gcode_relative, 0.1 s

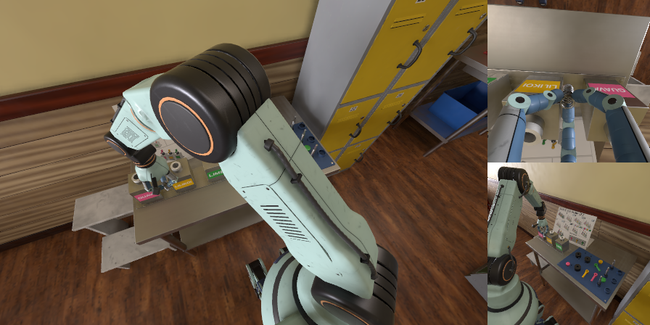R 422 340 105, 1 1 -100, 45 89 1, 15, tips 0 -17 144, 13 7 144, -13 7 144. Base. Head -21 57. Camera 38 185 703, 51 -20 -84, -36 -93 0

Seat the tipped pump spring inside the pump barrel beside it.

G91 G1 X1.3 Y-1.6 Z21.4 A0.0 B0.0 C0.0 S0.3
M100 (thumb) 0.0 2.9 -0.9
M100 (index) -1.1 0.0 -1.0
M100 (middle) 2.0 -1.0 -1.0
